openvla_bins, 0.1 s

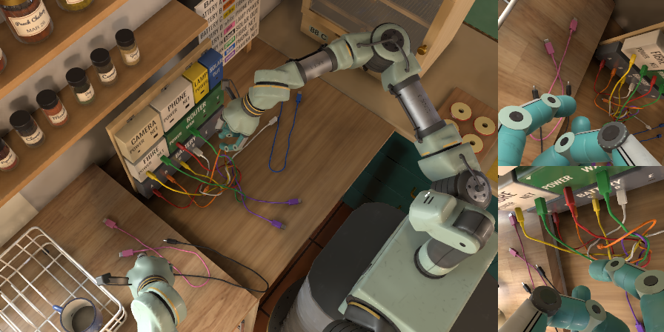R -73 -70 1241, -52 45 72, 85 18 50, 26, tips 0 28 102, 15 8 147, -15 9 147. L -223 204 1051, -30 -18 94, -32 -91 -27, 21, tips 0 -29 102, 12 -7 146, -11 -7 146. Base. Camera 1333, 2 -45 -89

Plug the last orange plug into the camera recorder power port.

130 127 134 134 122 117 46 128 128 128 128 128 128 128 128 128 128 128 128 128 128 128 37 128 128 128 128 128 128 128 128 128 128 128 128
